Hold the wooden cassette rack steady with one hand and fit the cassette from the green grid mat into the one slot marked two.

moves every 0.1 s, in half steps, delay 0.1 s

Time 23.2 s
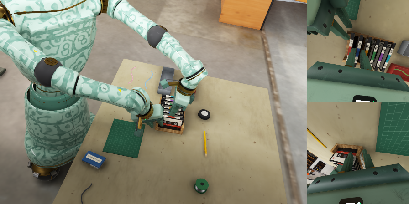C543 R526704441543584532410542511030e432645434 L539694449480598502513501599016e521649514

R479456487 L493418520
R468434479 L493422532
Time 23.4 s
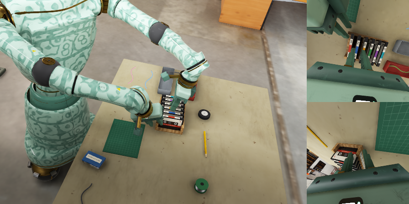C543 R525702440543584532410542511030e431644432 L539685450481598501513501599033e522646515

R464416477 L491440533
R467412478 L491464528
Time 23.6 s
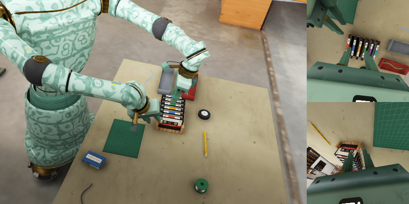C543 R522694437544584532410542511030e427639427 L538678454481598501513501599040e525642519

R475430484 L493482520
R485456490 L495492512
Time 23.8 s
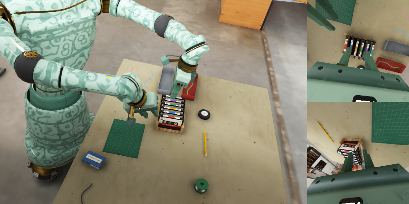C543 R519685435544584532410543511030e423634423 L537675456481598501513501599040e528641522

R494478497
hold
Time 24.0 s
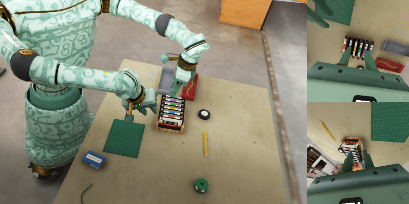C543 R518681434544584532410542511030e421631422 L537674457481598501513501599040e528640524

hold
R498498501
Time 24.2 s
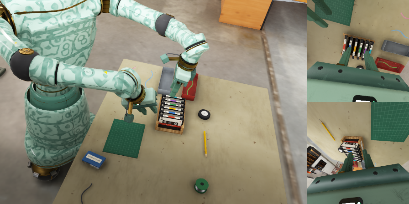C543 R517681434544584532410542511030e421630422 L537674457480598501513501599040e528640524

hold
hold
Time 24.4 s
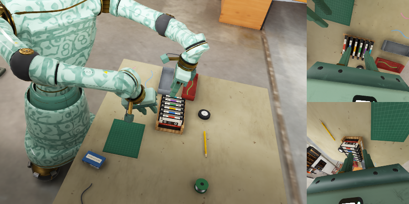C543 R517681434543584532410542511030e421630422 L537674457480598502513501599040e528640524

hold
hold
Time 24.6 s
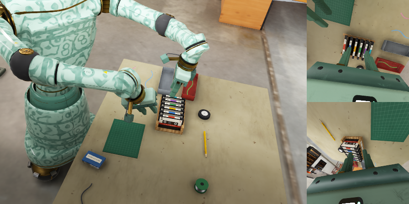C543 R517681434543584532410542511030e421630422 L537674457480598502513501599040e528640524

hold
hold
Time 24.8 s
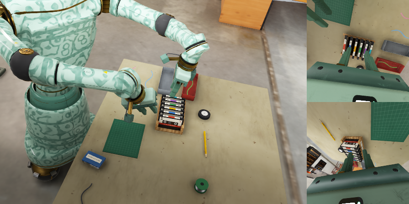C543 R517681434543584532410542511030e421630422 L537674457480598502513501599040e528640524

done
